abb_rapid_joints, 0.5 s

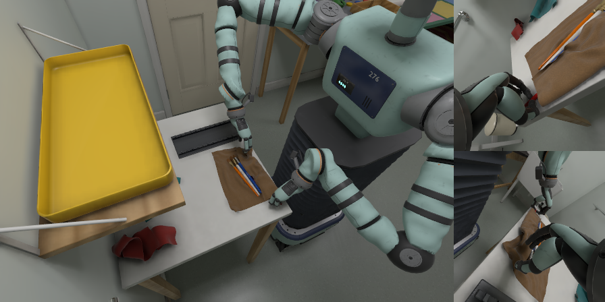R joints 93 62 -112 116 109 -21 -28, 393 -109 47, 0 0 -100, 4 100 0, 38, tips 12 14 104, 17 65 105, 3 65 105. L joints 37 41 -63 129 49 -124 132, 373 125 -1, 0 0 -100, -98 -21 0, 0, tips 15 -30 91, 17 -44 91, 5 -38 52. Torso joints 227. Base. Camera 676 337 709, -26 -53 -80, -91 40 3
T_ROB_R: MoveAbsJ [93.0,61.6,-111.5,116.3,109.4,-20.8,-28.2], vmax, fine, tool0;
T_ROB_R: g_MoveTo 37.9;
T_ROB_R: Set_thumb [12.5,14.3,104.5];
T_ROB_R: Set_index [17.5,64.5,105.0];
T_ROB_R: Set_middle [3.4,65.0,104.9];
T_ROB_L: MoveAbsJ [36.7,41.1,-63.3,129.3,48.5,-123.5,131.7], vmax, fine, tool0;
T_ROB_L: g_MoveTo 0.0;
T_ROB_L: Set_thumb [15.1,-30.0,91.3];
T_ROB_L: Set_index [16.7,-44.1,90.9];
T_ROB_L: Set_middle [5.4,-37.7,52.2];
Set_torso [226.8];
Set_base [0.0,0.0,0.0];

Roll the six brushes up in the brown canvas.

T_ROB_R: MoveAbsJ [93.5,62.8,-112.0,118.8,70.7,-19.5,21.7], vmax, fine, tool0;
T_ROB_R: g_MoveTo 24.1;
T_ROB_R: Set_thumb [13.0,21.0,104.0];
T_ROB_R: Set_index [17.4,58.5,105.0];
T_ROB_R: Set_middle [3.4,59.5,105.0];
T_ROB_L: MoveAbsJ [36.7,40.9,-63.1,129.3,48.9,-124.1,131.8], vmax, fine, tool0;
T_ROB_L: g_MoveTo 4.9;
T_ROB_L: Set_thumb [15.0,-24.4,92.1];
T_ROB_L: Set_index [15.9,-51.1,91.1];
T_ROB_L: Set_middle [5.4,-37.7,53.2];
Set_base [-0.1,0.0,0.0];
